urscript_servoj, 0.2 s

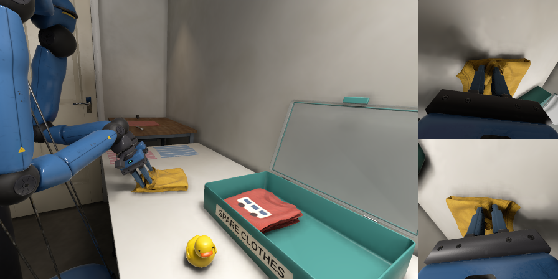R joints -52 -10 115 -25 -90 -32, 364 -4 819, 48 -8 -87, -86 13 -48, 20. L joints -21 -23 125 -6 -74 -77, 384 122 820, 48 -7 -87, 86 -14 49, 20. Torso joints 666. Base. Camera 280 -750 1169, 41 88 -22, 91 -41 6
servoj([-0.9118, -0.1751, 2.0129, -0.4398, -1.5784, -0.5656]) # right
rq_move(199) # right
servoj([-0.3749, -0.3993, 2.1903, -0.1116, -1.2949, -1.3509]) # left
rq_move(201) # left
set_torso([0.666])
set_base([0.000, 0.000, 0.0000])

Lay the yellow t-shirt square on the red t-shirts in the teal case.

servoj([-0.9044, -0.1655, 2.0238, -0.3877, -1.6290, -0.5804]) # right
servoj([-0.3722, -0.3845, 2.2015, -0.0963, -1.3853, -1.3604]) # left
set_base([0.000, 0.000, -0.0001])
